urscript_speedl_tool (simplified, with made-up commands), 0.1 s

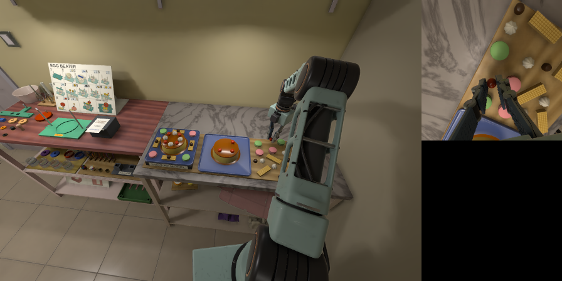R 321 629 620, 0 100 0, 60 0 -80, 20. Base. Camera 695, 0 72 69, 100 0 0

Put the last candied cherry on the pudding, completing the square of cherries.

speedl(in_tool([-0.183, -0.098, -0.074, 0.00, 0.00, 0.00]), a=5)
rq_move(219)
set_base([0.000, 0.000, 0.00])
